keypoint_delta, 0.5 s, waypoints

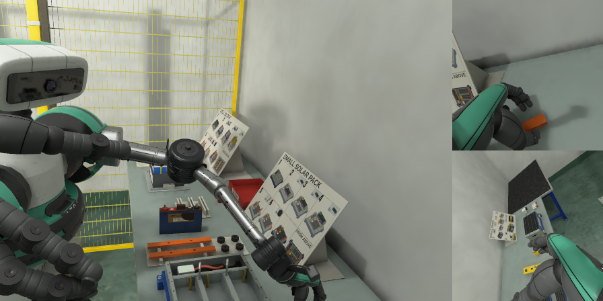R -86 131 241, 91 35 21, 5 41 -91, 96, tips 15 -12 123, 21 106 124, 4 106 125, -13 107 122, -28 104 102. L 248 651 692, 18 96 -20, -75 0 -67, 42, tips 15 -18 124, 24 -75 125, 6 -76 125, -10 -40 66, -21 -39 60. Base. Camera 700, 2 33 95, 100 -7 0

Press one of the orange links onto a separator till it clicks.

R500500500 L499527500525501522476501479t501478497i499516499m500517498r500500498l500499498
